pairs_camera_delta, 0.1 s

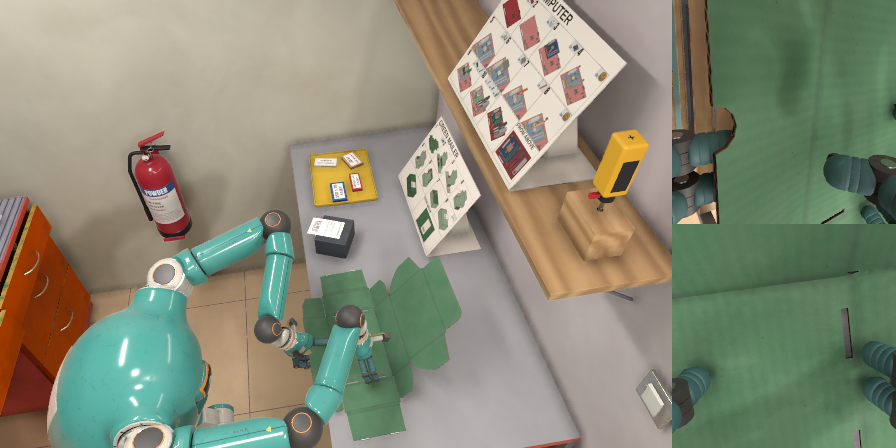R 97 397 1519, 26 66 71, 10 71 -70, 90, tips 0 -53 145, 12 53 147, -12 55 146. L -40 387 1541, 59 47 65, 78 -52 -34, 42, tips 0 30 130, 12 -30 131, -12 -29 131. Base. Camera 1404, -5 -68 -73

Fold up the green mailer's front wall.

R: position x=+1 y=+10 z=+9 rotation rx=+0.3 ry=-0.2 rz=+0.2 grip=-1 thumb thumb_x=+0 thumb_y=-1 thumb_z=+0 index index_x=+0 index_y=+0 index_z=+0 middle middle_x=+0 middle_y=-5 middle_z=+2 | L: position x=+6 y=-18 z=-17 rotation rx=+0.0 ry=+0.7 rz=-0.7 grip=-1 thumb thumb_x=+0 thumb_y=-1 thumb_z=-1 index index_x=+0 index_y=+2 index_z=-1 middle middle_x=+0 middle_y=+1 middle_z=-1 | base forward=+0 left=+0 turn_left=+0.0
